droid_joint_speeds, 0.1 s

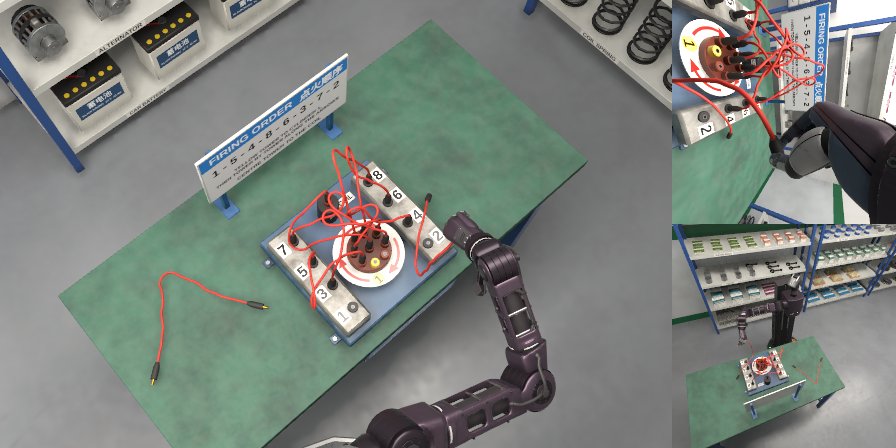R joints -49 60 85 108 74 -73 -49, 305 -590 288, 23 -60 -76, 94 34 1, 3, tips 13 28 103, 13 50 104, 5 38 53, -9 35 47, -18 35 43. Torso joints 662. Base. Camera 59 15 1744, 28 -26 -93, -66 -75 1

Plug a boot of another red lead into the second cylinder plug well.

[0.00, 0.00, 0.00, 0.00, 0.00, 0.00, 0.00, 1.00, 0.000, 0.000, 0.000, 0.000, 0.000, 0.000, 0.000, 0.000, 0.000, 0.000, 0.000, 0.000, 0.000, 0.000, 0.000, 0.000, 0.000, 0.000, 0.00]
